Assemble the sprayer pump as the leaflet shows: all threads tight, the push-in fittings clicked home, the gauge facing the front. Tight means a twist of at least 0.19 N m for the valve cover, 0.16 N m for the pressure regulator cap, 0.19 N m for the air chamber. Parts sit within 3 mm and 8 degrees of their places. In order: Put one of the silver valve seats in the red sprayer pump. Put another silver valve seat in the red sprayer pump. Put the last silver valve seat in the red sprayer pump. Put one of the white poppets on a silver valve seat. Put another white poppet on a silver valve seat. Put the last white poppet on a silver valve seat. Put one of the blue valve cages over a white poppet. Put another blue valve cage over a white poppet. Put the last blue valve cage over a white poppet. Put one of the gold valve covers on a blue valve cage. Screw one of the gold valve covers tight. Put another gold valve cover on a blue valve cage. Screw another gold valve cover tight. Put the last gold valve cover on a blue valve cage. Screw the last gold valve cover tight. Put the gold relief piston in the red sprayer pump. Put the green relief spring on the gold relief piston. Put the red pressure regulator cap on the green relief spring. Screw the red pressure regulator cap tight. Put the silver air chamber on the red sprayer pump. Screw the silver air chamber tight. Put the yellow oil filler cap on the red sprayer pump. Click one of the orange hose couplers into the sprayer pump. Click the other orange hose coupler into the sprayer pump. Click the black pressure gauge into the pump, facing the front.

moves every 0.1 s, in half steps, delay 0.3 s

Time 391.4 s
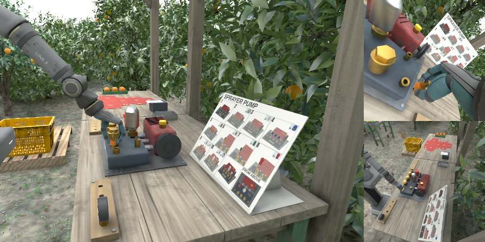C516 R443576450499600500598501518016t513524604i520553605m505552605e361477432

hold
R500500500
hold
Rt501519493i498491497m499489495
R499504498502500501500t502529487i498486494m499484492
R499508496t503530486i498485494
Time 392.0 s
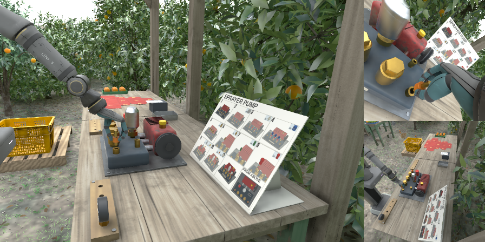C516 R443576454500600500598500518016t513524604i520553605m505552605e360477434

R499512496t503531486i498484494m499483492
R499516498i497485494m499482491
R500518500
R500520500
R499520498
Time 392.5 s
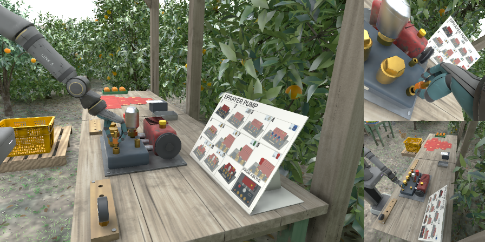C516 R443577454500600501598500518012t514526604i521551604m501551605e362477433

R499522498t499522491i497489496m505486493
R501526498t498521491i497490496
R502526499t497520493i497490497m504487494
R500524500t497521492m500486493
R498528501t499525490i498489496
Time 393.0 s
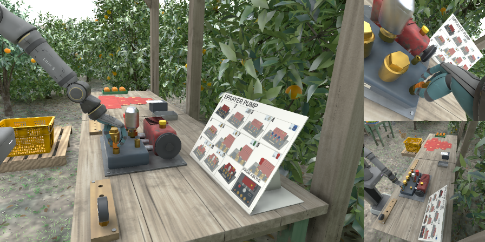C516 R443582453500600501598500518014t515526604i521552605m505552606e364479434

R498532499501500502500t501529488i498489496m499485493
R499534498t504532485i498487494m499484492
Ri497488495
hold
Rm499484493
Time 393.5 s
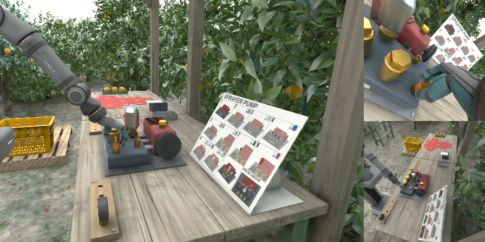C516 R443583454501600501598498518014t513524604i521549604m506552605e365480433

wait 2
R497514497
R498500499
R498494499
R499490498
hold
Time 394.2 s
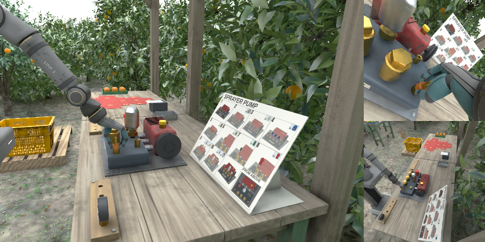C516 R443583454501600501598499518014t513524604i520550604m506552605e365480433

R499492498
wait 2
R499496498t502524491i498490496m499486494
R499500498t501509498i499496499m500495498
Rt500499500i500501500m500501500
R499500498501500502500t500499500i500501500
Rt500499500i500502500m500502500
R499496498t500498500i500502500m500502500
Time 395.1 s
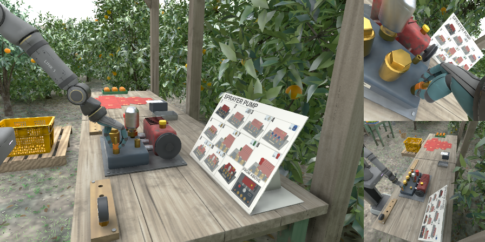C516 R443583454500600501598500518016t513524604i520551605m506553606e365479433

R500472500t500495500i500506500m500506500
R501440498t500491500i500512500m500511499
R505412482t500493500i499511500m500509499
R509398458i499506500m500505499
R514408425500498500500
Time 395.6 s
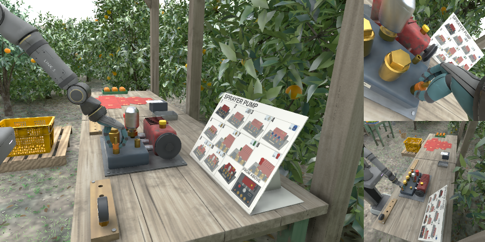C516 R443580454499600501598500518025t513520604i521556605m506558606e363478433

R521428397500496500500i500499500
R523454375500494500500
R527476366500492500500
R528492361500490500500
R527506359500490500500
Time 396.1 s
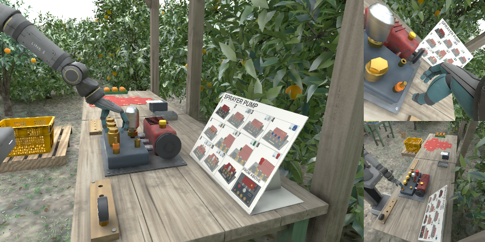C516 R445564442499600501598500519038t513514604i520564605m506565605e356473423

R527516359500490500500
R525526358498490499500
R525532360498490499500
R526536362499490498500e542538436
R524538362500490500500
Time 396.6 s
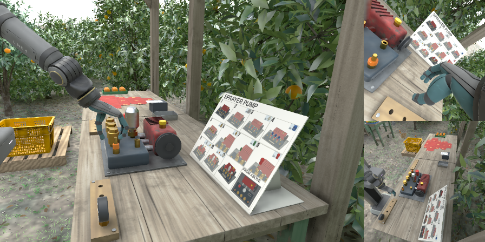C516 R450563415499600501597501525038t513514604i520564605m506565605e361475410

R524542364500490500500
R522544365498490501500
R523544369498490499500
R521542382
R516538400
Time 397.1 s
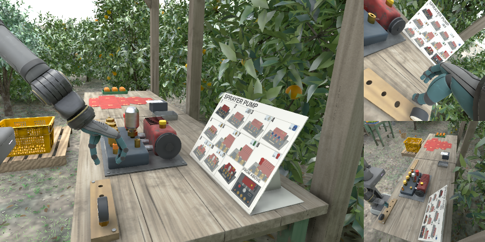C516 R455570387499600501595501532038t513514604i520564605m506565605e370485397

R510526433500500500500
hold
hold
hold
hold
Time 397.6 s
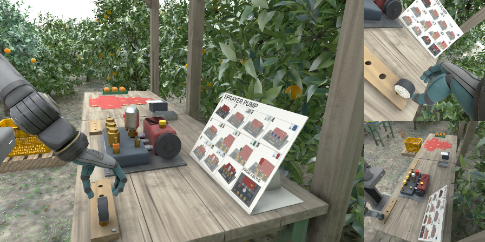C516 R459578367499600500593500536038t513514604i520564605m506565605e375495387

hold
R495518518
R490538532499500498500
R488550539
R487548535
R492534523
